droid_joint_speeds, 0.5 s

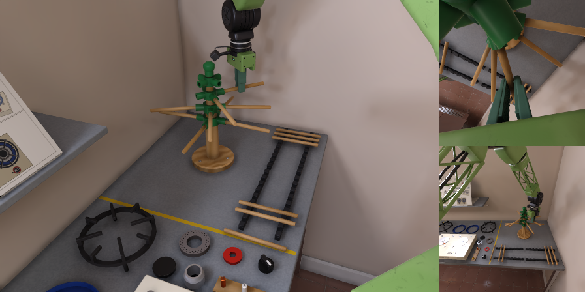R joints 2 50 96 0 35 -89, 916 -25 241, 0 0 -100, 100 -4 0, 10. Torso joints 871. Base. Camera 24 465 688, 76 -35 -54, -43 -90 -3

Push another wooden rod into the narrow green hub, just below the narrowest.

[0.00, 0.00, 0.00, -0.01, 0.00, 0.01, 0.75, 0.000, 0.000, 0.000, 0.000]
